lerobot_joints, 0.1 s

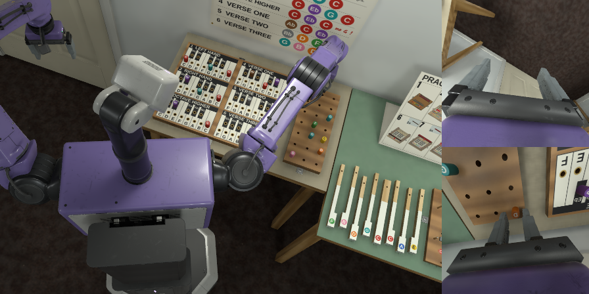R joints 119 38 -15 60 12 -62 3, 503 -606 66, 0 0 -100, 41 91 0, 29. L joints 151 25 16 97 -12 -74 40, 521 271 254, 0 0 -100, 0 100 0, 94. Torso joints 736. Base. Camera -269 -92 1290, 40 -11 -91, -8 -99 8
{"right_j1.pos": 118.8, "right_j2.pos": 38.2, "right_j3.pos": -14.8, "right_j4.pos": 59.7, "right_j5.pos": 12.0, "right_j6.pos": -61.7, "right_j7.pos": 3.1, "right_grip.pos": 31, "left_j1.pos": 151.3, "left_j2.pos": 24.6, "left_j3.pos": 16.0, "left_j4.pos": 96.8, "left_j5.pos": -12.1, "left_j6.pos": -74.3, "left_j7.pos": 40.3, "left_grip.pos": 100, "t1.pos": 735.8, "forward.pos": 0.0, "left.pos": 0.0, "turn_left.pos": 0.0}

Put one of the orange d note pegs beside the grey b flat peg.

{"right_j1.pos": 118.3, "right_j2.pos": 38.2, "right_j3.pos": -14.5, "right_j4.pos": 59.5, "right_j5.pos": 12.0, "right_j6.pos": -61.3, "right_j7.pos": 3.0, "right_grip.pos": 31, "left_j1.pos": 151.3, "left_j2.pos": 24.6, "left_j3.pos": 16.0, "left_j4.pos": 96.7, "left_j5.pos": -12.1, "left_j6.pos": -74.3, "left_j7.pos": 40.3, "left_grip.pos": 100, "t1.pos": 735.8, "forward.pos": 0.0, "left.pos": 0.1, "turn_left.pos": 0.0}
